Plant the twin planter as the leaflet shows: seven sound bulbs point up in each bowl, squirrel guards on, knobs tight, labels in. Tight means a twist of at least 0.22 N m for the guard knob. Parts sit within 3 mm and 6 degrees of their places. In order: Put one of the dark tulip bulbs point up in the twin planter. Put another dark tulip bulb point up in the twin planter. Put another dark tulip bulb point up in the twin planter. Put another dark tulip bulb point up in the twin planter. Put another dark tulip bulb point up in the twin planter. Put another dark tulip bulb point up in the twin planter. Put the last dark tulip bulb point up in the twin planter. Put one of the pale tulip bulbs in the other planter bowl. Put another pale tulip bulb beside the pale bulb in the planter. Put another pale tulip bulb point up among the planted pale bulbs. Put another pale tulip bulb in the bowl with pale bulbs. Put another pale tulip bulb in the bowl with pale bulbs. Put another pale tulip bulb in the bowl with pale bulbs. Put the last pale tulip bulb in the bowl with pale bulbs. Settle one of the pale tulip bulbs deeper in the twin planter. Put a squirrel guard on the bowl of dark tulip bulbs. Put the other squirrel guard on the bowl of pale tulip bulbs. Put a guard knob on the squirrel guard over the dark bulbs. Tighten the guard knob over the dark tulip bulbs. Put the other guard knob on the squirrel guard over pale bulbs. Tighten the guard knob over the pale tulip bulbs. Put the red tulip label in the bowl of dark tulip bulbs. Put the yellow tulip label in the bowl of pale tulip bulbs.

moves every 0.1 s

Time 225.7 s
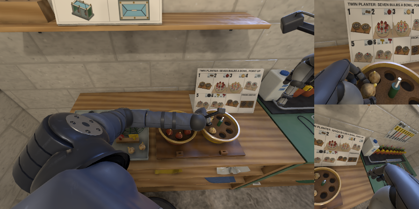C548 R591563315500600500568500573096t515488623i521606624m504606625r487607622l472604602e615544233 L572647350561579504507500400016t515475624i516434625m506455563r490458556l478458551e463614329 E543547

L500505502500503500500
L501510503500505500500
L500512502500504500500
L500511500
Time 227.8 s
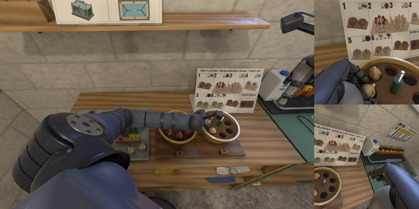C548 R591563315500600500568500573096t515488623i521606624m504606625r487607622l472604602e616544233 L572652351558581501502500400024t515480624i515426626m506456573r490460563l479461558e464614329 E543547

L504498500499500518500m500500501r500500502l500500501
L504498500499500519500r500500502l500500501
L503499500500500519500r500500502
L503499499500500519500
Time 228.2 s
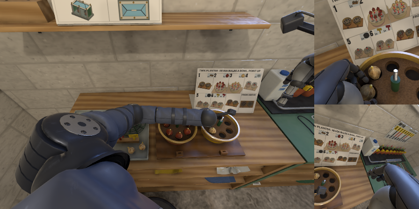C548 R591563315500600500568500573096t515488623i521606624m504606625r487607622l472604602e615544233 L572652351534594501502500400024t515480624i515426626m506456574r490460565l479461559e475610331 E543547

L503499499500500519500
L504498500500500519500
L504499500499500519500
L504499500499500519500
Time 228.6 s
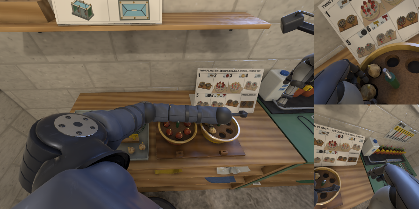C548 R591563315500600500568500573096t515488623i521606624m504606625r487607622l472604602e615544233 L573652351507600500502500400024t515480624i515426626m506456574r490460566l479461559e489606330 E543547

L504500500500500519500
L503500500500500518500
L503500500500500518500
L503500500500500517500
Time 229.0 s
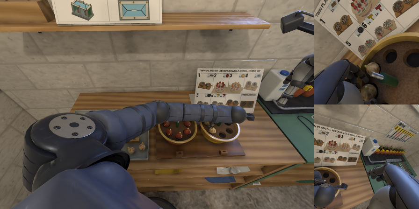C548 R591563315500600500568500573096t515488623i521606624m504606625r487607622l472604602e615544233 L573652351479598499502500400024t515480624i515426626m506456574r490460566l479461559e503601327 E543547

L503500499500500511500
Le508494498
L499500500
hold
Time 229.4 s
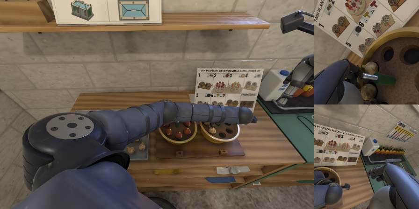C548 R591563315500600500568500573096t515488623i521606624m504606625r487607622l472604602e615544233 L573652351469595499502500400024t515480624i515426626m506456574r490460566l479461559e508598325 E543547

hold
L499500500
L498500500
L498500500
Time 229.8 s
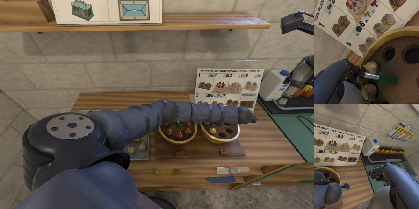C548 R591563315500600500568500573096t515488623i521606624m504606625r487607622l472604602e615544233 L573652351470595499502500400024t515480624i515426626m506456574r490460566l479461559e507598325 E543547

hold
hold
Lt500496500i499505500
hold
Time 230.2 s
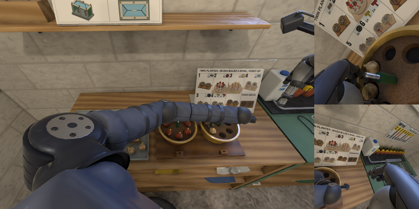C548 R591563315500600500568500573096t515488623i521606624m504606625r487607622l472604602e615544233 L573652351470595499502500400023t515479624i515427626m506456574r490460566l479461559e507598325 E543547

Lt500496500i500505500
Lt500496500i500506500
Li500506500
Lt501500500i500502499
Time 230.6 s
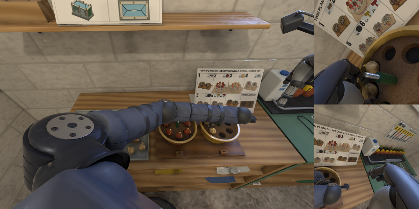C548 R591563315500600500568500573096t515488623i521606624m504606625r487607622l472604602e615544233 L573652351470595499502500400017t515476624i515432626m506456574r490460566l479461559e507598325 E543547

Lt500496499i501506498r500500499
Lt501490498i502509497m500500497r500500497l501500497
Lt500488497i501510497
Li501510498m500500497r500500497
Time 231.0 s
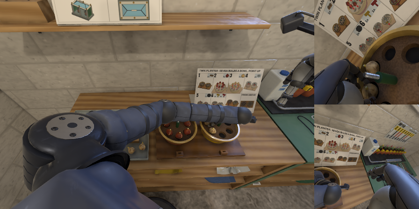C548 R591563315500600500568500573096t515488623i521606624m504606625r487607622l472604602e615544233 L573652351470595499502500400016t515475624i515434625m506456571r490460563l479461557e507598325 E543547

Lm500500497r500500497l501500498
Lt501489498m500500497l501500498
L499494500t501490498i502511497m500500497r500500497l500500498
L499485500m500500497l500500498
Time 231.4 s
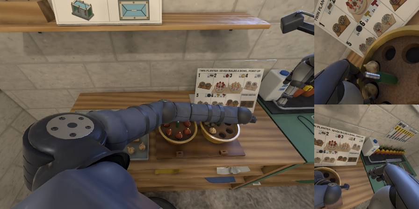C548 R591563315500600500568500573096t515488623i521606624m504606625r487607622l472604602e615544233 L573651351470595499502500400015t515475624i515433625m506456568r490460560l479461555e507598325 E543547

L499482500501501497500m500500497r500499497l500500498
L499488500501501491500
L497494500501501486500m500500497l500499498
L495497499502502482500
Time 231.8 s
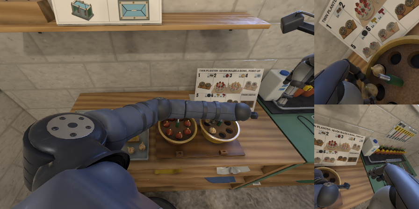C548 R591563315500600500568500573096t515488623i521606624m504606625r487607622l472604602e615544233 L572646351481598501501501400015t515475624i516434625m506456565r490459558l479460552e500599329 E543547

L494499499503502479500m500499498r499499499l500499499
L494501499503502477500
L495502499502503477500
L496502499502503478500r500499499l500499499e462510505
